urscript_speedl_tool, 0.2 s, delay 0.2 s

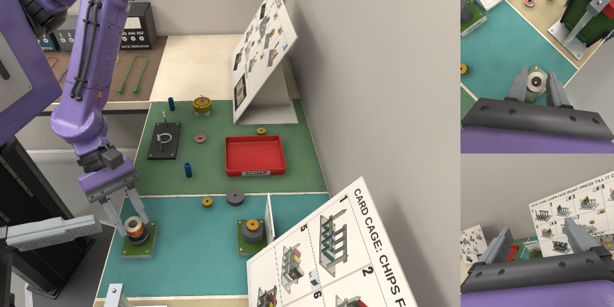R -133 271 103, 95 8 29, 26 26 -93, 94. L -197 503 303, 38 77 -52, -81 0 -59, 34. Base. Camera 1380, -1 72 69, 100 2 0

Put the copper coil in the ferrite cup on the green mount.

speedl(in_tool([0.000, 0.000, 0.000, 0.00, 0.00, 0.00]), a=5) # right
rq_move(0) # right
speedl(in_tool([-0.013, 0.000, 0.019, 0.00, 0.00, 0.00]), a=5) # left
rq_move(188) # left
set_base([0.000, 0.000, 0.00])
